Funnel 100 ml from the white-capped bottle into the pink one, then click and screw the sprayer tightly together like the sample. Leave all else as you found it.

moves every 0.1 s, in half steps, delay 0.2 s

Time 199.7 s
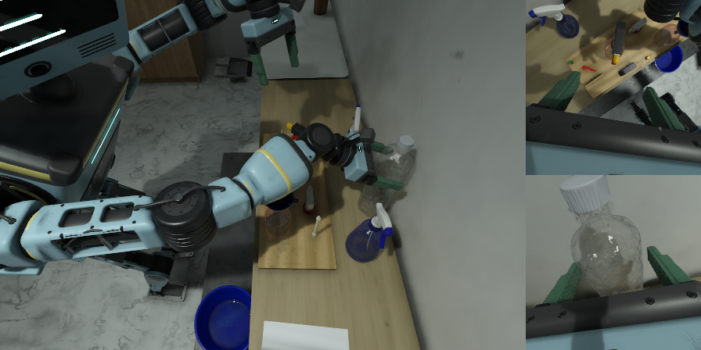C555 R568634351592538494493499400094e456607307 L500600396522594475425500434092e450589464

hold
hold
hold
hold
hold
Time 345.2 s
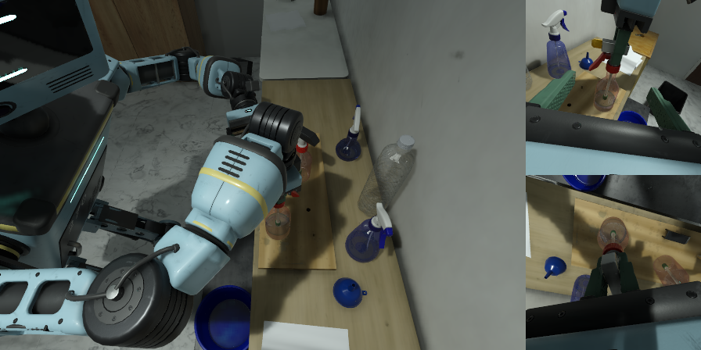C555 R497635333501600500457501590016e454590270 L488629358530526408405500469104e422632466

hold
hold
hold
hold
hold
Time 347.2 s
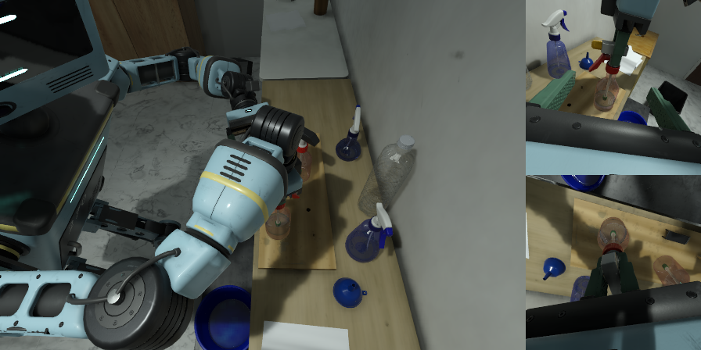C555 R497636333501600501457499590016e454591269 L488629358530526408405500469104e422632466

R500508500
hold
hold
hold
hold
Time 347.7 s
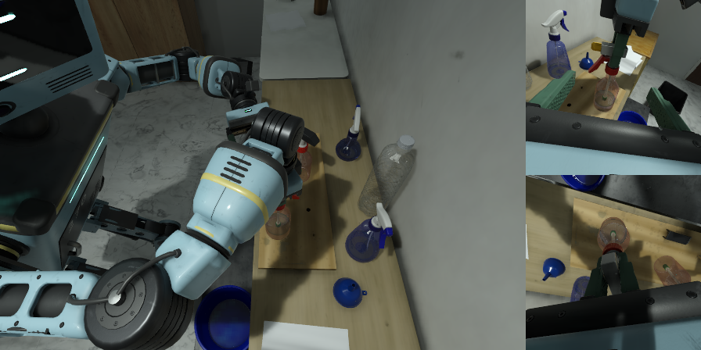C555 R497637333501600501457499590016e454591269 L488629358530526408405500469104e422632466

hold
hold
R498508501
R500506500
R503506501
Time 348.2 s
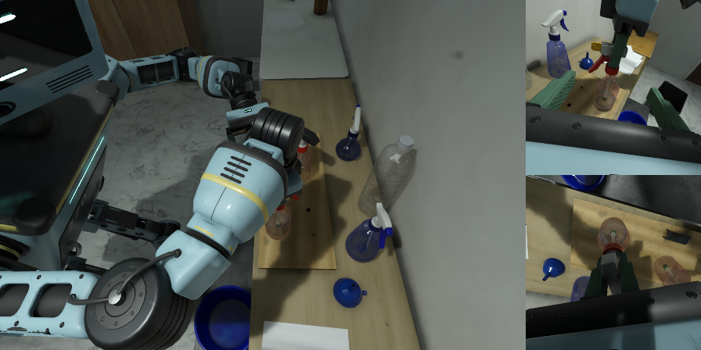C555 R497637333501600501457499590016e454591269 L488629358530526408405500469104e422632466

hold
R502506499
R501506497
R500506496
R498506496
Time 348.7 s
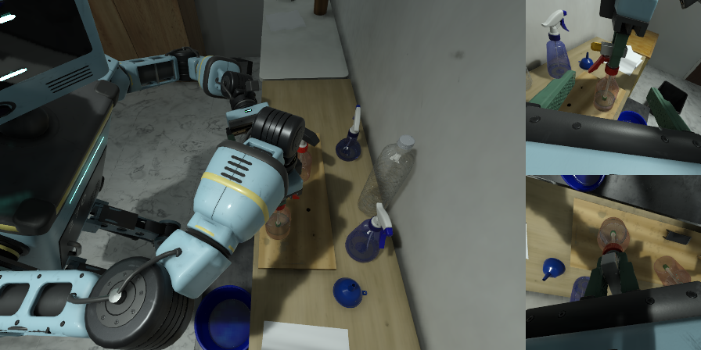C555 R497637333501600501457499590016e454591269 L488629358530526408405500469104e422632466

hold
R498506501
hold
R498506501
R499506503
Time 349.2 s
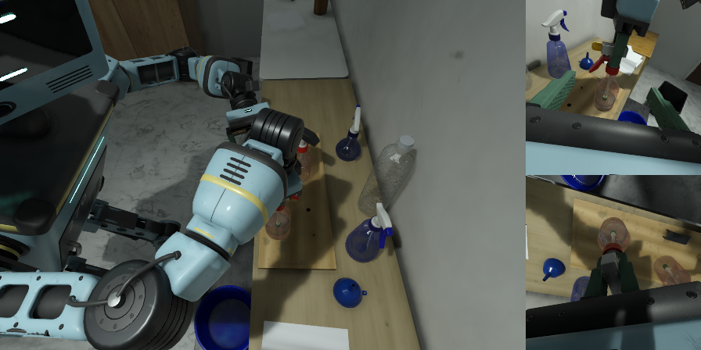C555 R497637332501600501457499590016e454591268 L488629358530526408405500469104e422632466

R500506504
R502506504
R503506501
R504506500
hold
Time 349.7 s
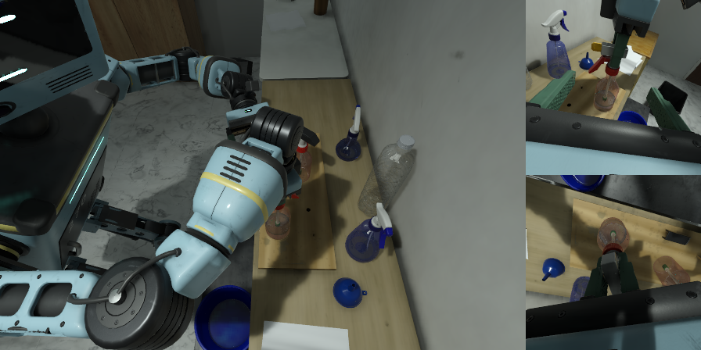C555 R497637333501600501457500590016e454591269 L488629358530526408405500469104e422632466

R503506501
hold
R504506498
R503506497
R503506497
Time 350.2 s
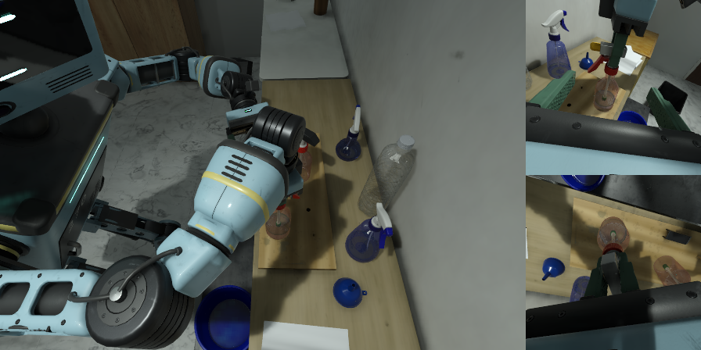C555 R498637333500600501457499590016e454591270 L488629358530526408405500469104e422632466

R503506497
R500506496
hold
R500506496
R498506496
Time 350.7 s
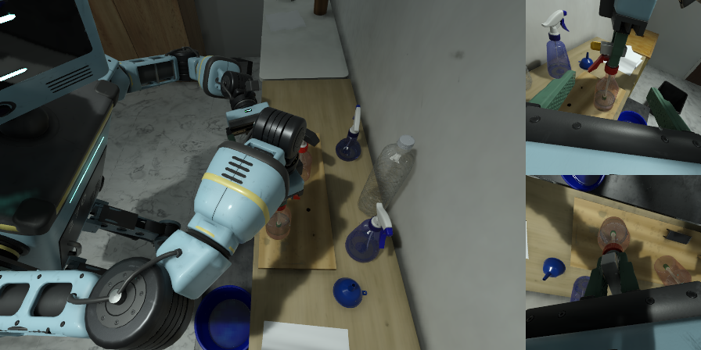C555 R498637332500600501457499590016e454591269 L488629358530526408405500469104e422632466

R497506497
hold
R497506499
hold
R497506499
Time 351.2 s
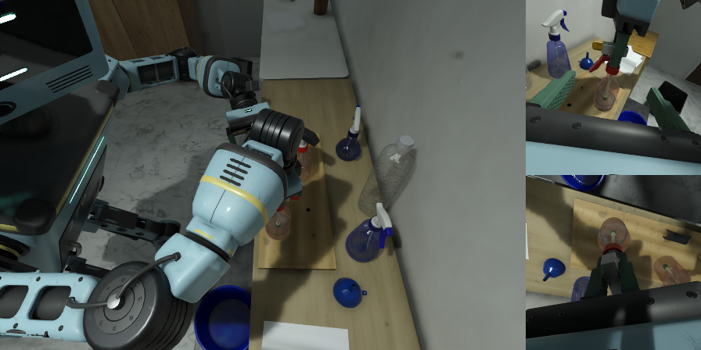C555 R497637332501600502457499590016e454591268 L488629358530526408405500469104e422632466

R496506502
hold
R499506503
R500506504
hold
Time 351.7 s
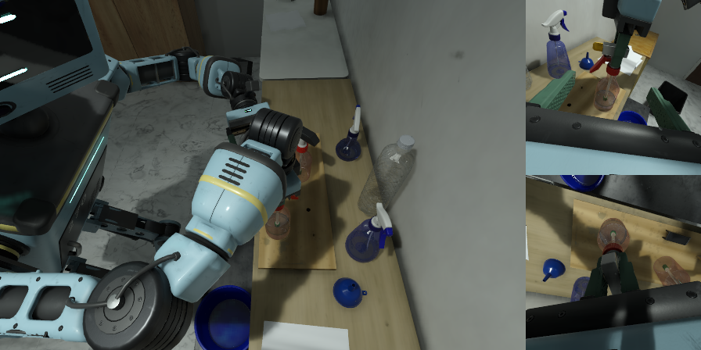C555 R497637332501600502457499590016e454591268 L488629358530526408405500469104e422632466

R499506503
R502506504
R503506503
hold
R503506501
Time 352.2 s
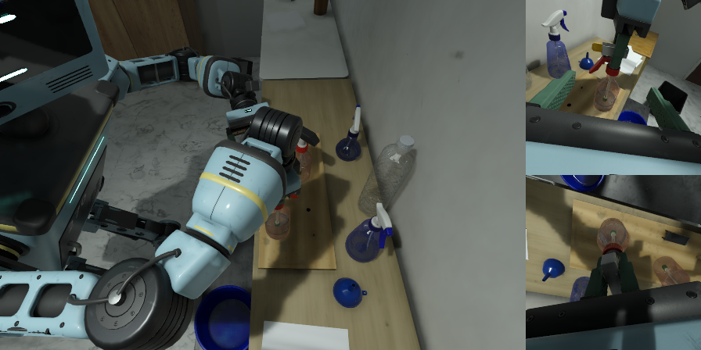C555 R497637333501600501457500590016e454591269 L488629358530526408405500469104e422632466

R503506503
R503506501
R503506501
hold
R504506500
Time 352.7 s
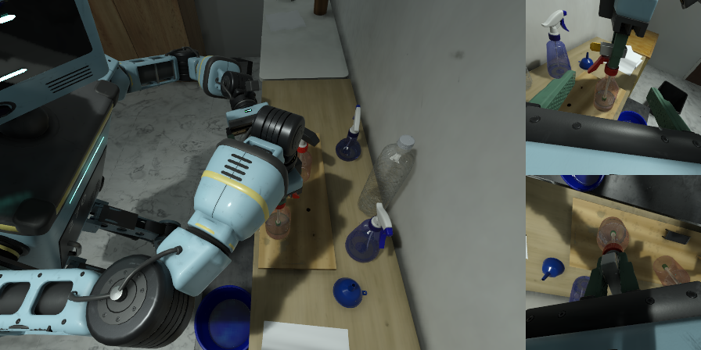C555 R497637333501600501457500590016e454591270 L488629358530526408405500469104e422632466

R504506498
hold
R504506498
R503506497
hold
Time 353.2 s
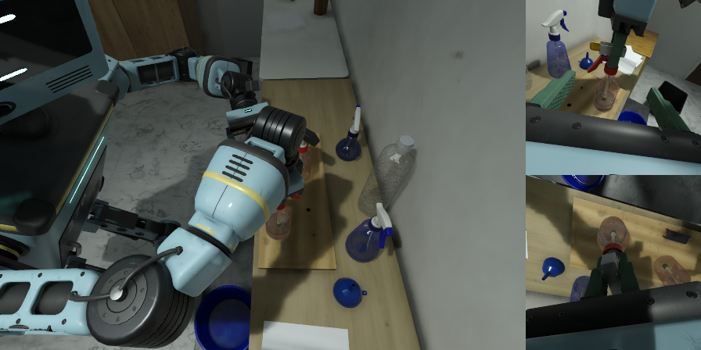C555 R498637333500600501457499590016e454591270 L488629358530526408405500469104e422632466

R503506497
R502506495
R500506496
hold
R500506496
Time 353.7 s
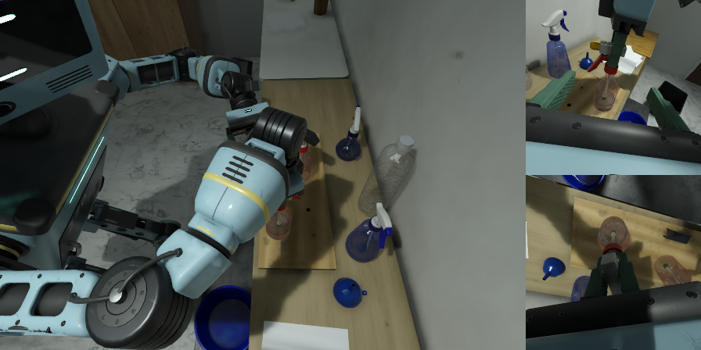C555 R498637332500600501457499590016e454591269 L488629358530526408405500469104e422632466

R500506496
R498506496
R497508497
R497506497
R497506499
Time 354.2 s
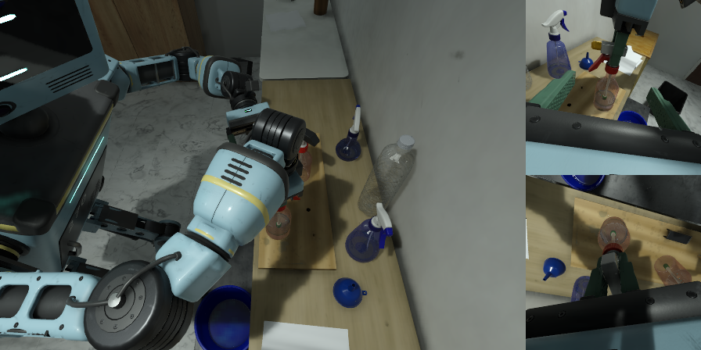C555 R498637332501600502457499590016e454591268 L488629358530526408405500469104e422632466

hold
R497506499
R496506500
R496506502
R499506503
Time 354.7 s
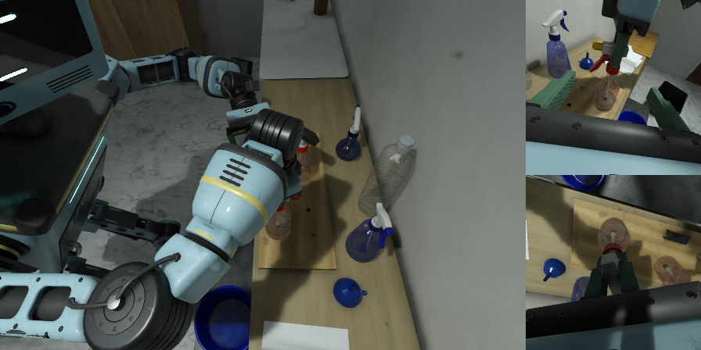C555 R497637332501600502457499590016e454591268 L488629358530526408405500469104e422632466

hold
R499506503
R497506503
hold
R502506504
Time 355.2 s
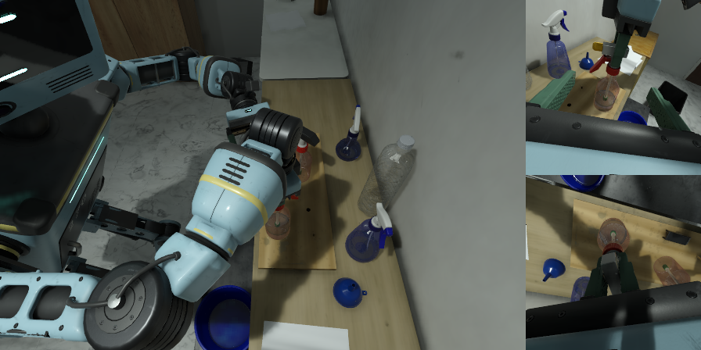C555 R497637333501600501457499590016e454591268 L488629358530526408405500469104e422632466

R502506504
R502506504
hold
R503506501
R503506501
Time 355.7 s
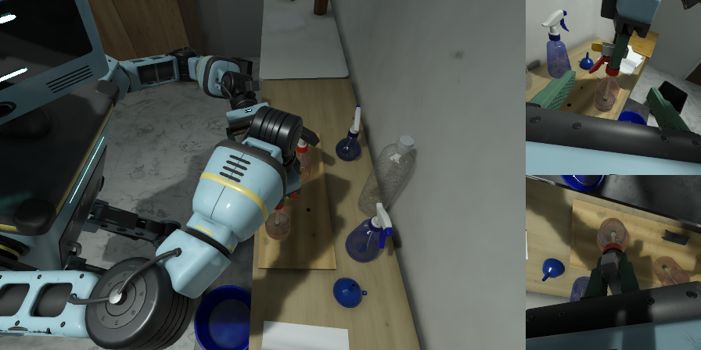C555 R497637333501600501457500590016e454591269 L488629358530526408405500469104e422632466

R503506503
R503506501
R504506498
hold
hold
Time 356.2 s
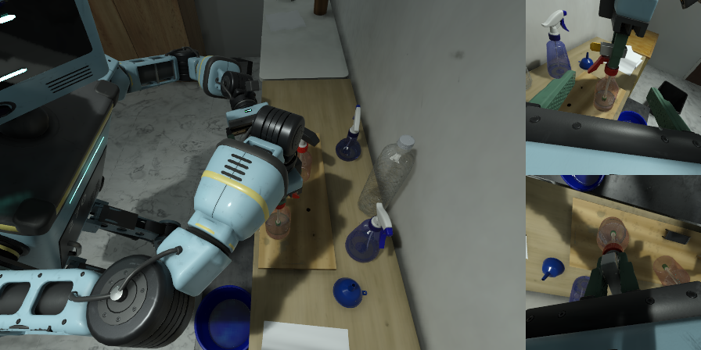C555 R497637333501600501457500590016e454591270 L488629358530526408405500469104e422632466

R502506499
R501506497
R500506496
hold
R500506500
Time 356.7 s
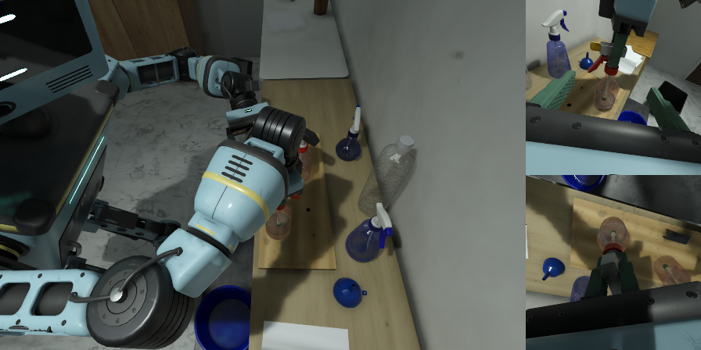C555 R498637333500600501457500590016e454591269 L488629358530526408405500469104e422632466

hold
hold
hold
hold
R500506500
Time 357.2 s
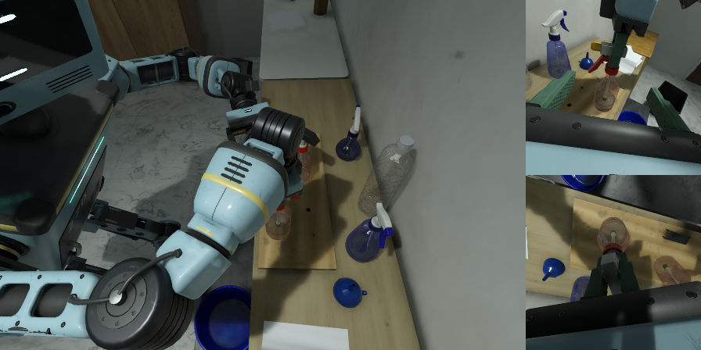C555 R497637333501600501457499590016e454591269 L488629358530526408405500469104e422632466

hold
R500506500500504500500
hold
R499506498500500500500
R497506499500494500500
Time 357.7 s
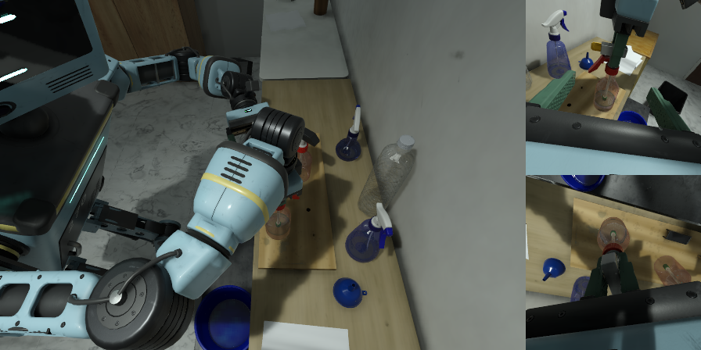C555 R497637333501600501458499591016e454591269 L488629358530526408405500469104e422632466

R498506501500492500500
R501506502500498500500
R502506499500506500500
R500506500500508500500
R498506501500502500500
